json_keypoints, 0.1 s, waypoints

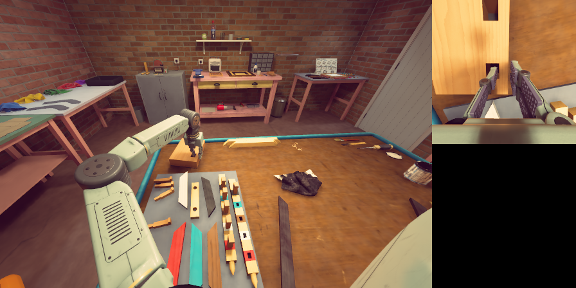R 825 -244 68, 17 -13 -98, -61 -79 0, 25. Base. Head -29 36. Camera 233 -42 577, 71 -39 -58, -48 -88 0
{"arm": {"points": [805.5, -228.8, 184.9, 839.0, -226.3, 67.5, 811.6, -262.2, 67.6]}, "base": [0.0, 0.0, 0.000], "head": [-0.498, 0.622]}

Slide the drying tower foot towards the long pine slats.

{"arm": {"points": [805.8, -229.3, 179.9, 839.3, -227.1, 62.6, 812.2, -262.5, 62.6]}, "base": [0.0, -0.1, -0.001], "head": [-0.483, 0.622]}
